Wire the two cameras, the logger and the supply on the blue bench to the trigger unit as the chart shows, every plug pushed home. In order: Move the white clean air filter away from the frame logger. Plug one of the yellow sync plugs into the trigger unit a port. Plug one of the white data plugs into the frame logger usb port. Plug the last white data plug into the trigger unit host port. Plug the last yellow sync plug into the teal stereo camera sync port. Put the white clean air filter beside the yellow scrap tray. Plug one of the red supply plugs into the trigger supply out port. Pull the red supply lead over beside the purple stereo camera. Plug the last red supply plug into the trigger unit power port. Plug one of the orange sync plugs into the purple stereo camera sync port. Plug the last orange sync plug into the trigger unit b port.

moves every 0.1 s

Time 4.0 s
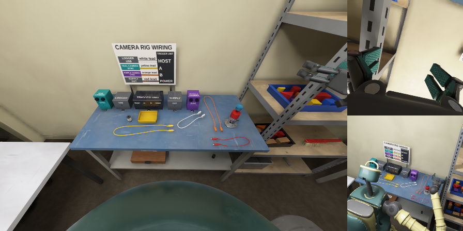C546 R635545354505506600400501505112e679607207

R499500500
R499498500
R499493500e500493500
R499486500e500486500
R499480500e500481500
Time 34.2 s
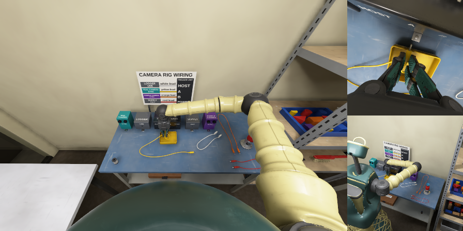C546 R484681380500600500600500500011e598591356

R497499505
R497500505
R497500504
R497500504
R497500505
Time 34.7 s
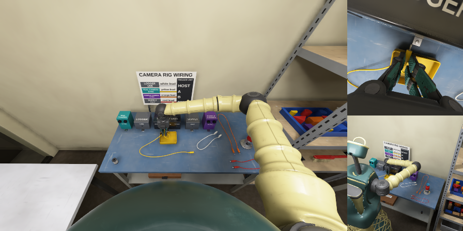C546 R483681383500600500600500500011e596591357

R497500505500501500500
R497500505
R497500505
R497500505
R498499505
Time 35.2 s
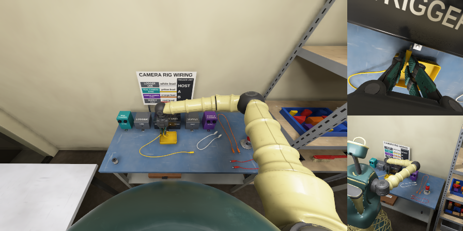C546 R481681386500600499600500499011e594590358

R499499505e499503500
R499500505
R500501506
R500500506
R500500508
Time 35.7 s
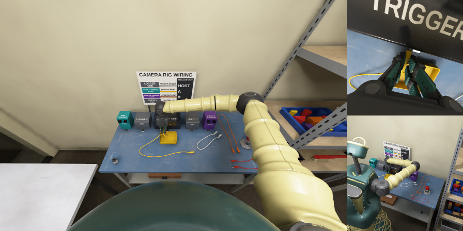C545 R481681388500600499600500499011e593591358

R500500510
R500501501500500500500
R500501501501500500500
hold
hold
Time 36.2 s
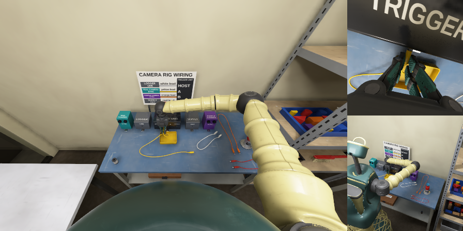C546 R481681387500600498600500499011e593591358

hold
hold
R500499502501500500500
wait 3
R500500502
R499499503
R499498502
R500498502
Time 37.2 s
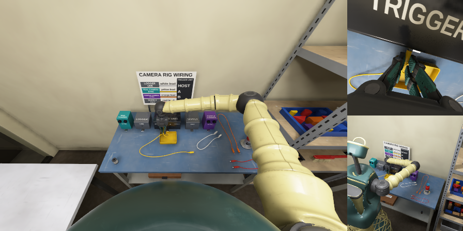C546 R481681387500600498600500499011e592590358

hold
R501500502
R502500502
R502501502
R501502502
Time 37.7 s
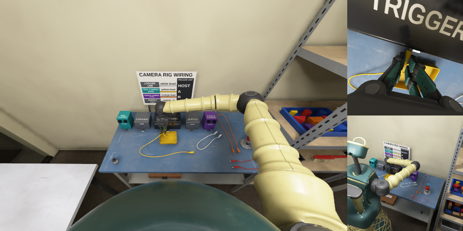C546 R481681387500600499600500499011e593590358

R500503503
hold
R499503502
R499504502
R498504502
R498502503
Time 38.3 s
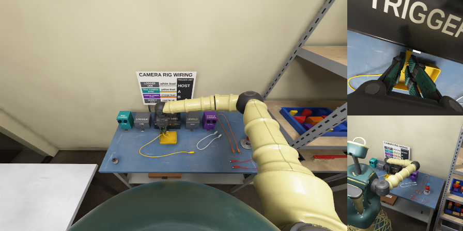C546 R481682387500600499600500499011e592590358

R498498502
R498496502
R499496502
R500495502
hold
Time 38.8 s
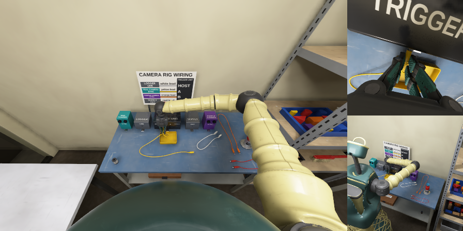C546 R480681387500600498600500499011e592590358

R501497502
R502498502
R501500502
R499502501
R499501501
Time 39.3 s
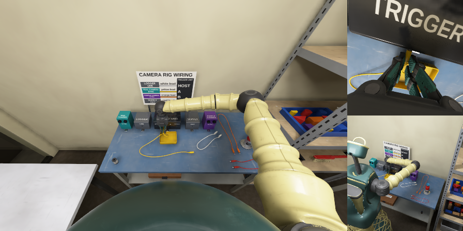C546 R481681388500600499600500499011e592589358

R499501501500500501500
R499501502501500501500
R499500502
R499500503
R499500504501500500500
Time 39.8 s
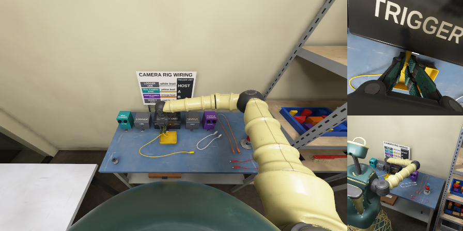C546 R481681389500600500600500498011e592589358

R500500503
R500499503
R500499504
R499499505
hold
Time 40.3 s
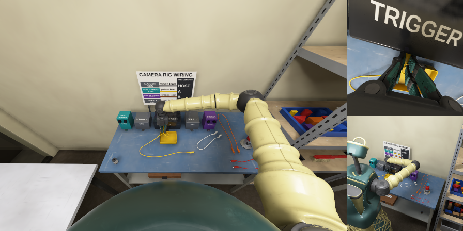C546 R481681390500600500600500498011e592589358

R500499505501500499500
hold
R500500505500501500500
R500500505
R500500505
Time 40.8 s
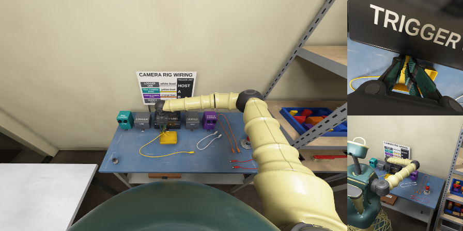C546 R481681391500600500600500498011e592588359

R500500505500500500500
hold
R500500505
R500500506
hold
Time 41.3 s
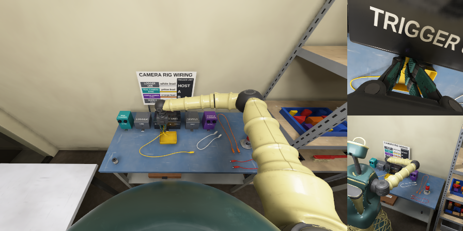C545 R481680391500600498600500498011e591588359

R500500507
R500500507500500500500
R501499507
R500501501
hold
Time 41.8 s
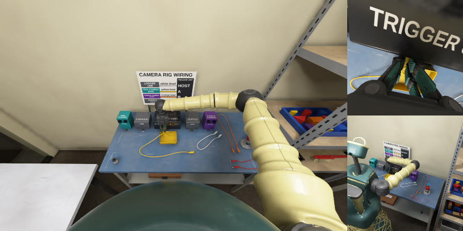C546 R481680391500600498600500498011e591588359

hold
hold
hold
R500501499
R500501498
hold
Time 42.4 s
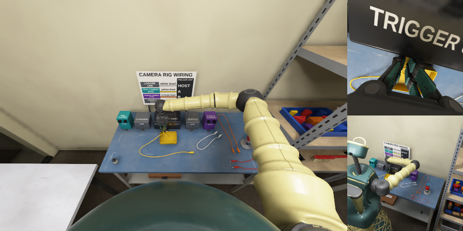C546 R481680391500600499600500498011e591588359

hold
hold
R500500500500500500500
hold
hold
hold
R500500500500500500525
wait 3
